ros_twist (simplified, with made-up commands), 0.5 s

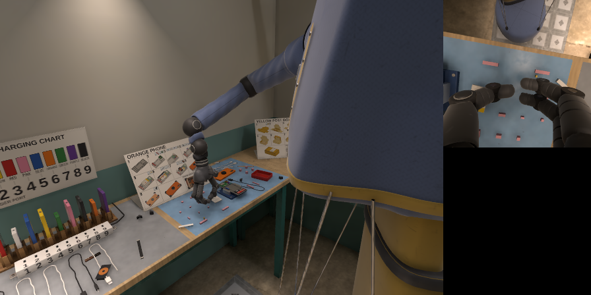R 540 -257 67, -13 9 -99, 38 92 3, 8, tips 0 -16 159, 15 15 161, -15 15 160. Base. Camera 155 648 676, 30 -89 -33, -95 -30 -5

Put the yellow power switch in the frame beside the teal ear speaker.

twist: {linear: {x: 0.017, y: 0.074, z: -0.023}, angular: {x: -0.15, y: 0.16, z: -1.20}}
gripper: {position: 0.008}
thumb: {thumb_x: 0.000, thumb_y: 0.000, thumb_z: 0.000}
index: {index_x: 0.000, index_y: 0.000, index_z: 0.000}
middle: {middle_x: 0.000, middle_y: 0.000, middle_z: 0.000}
cmd_vel: {linear: {x: 0.000, y: 0.000}, angular: {z: 0.000}}
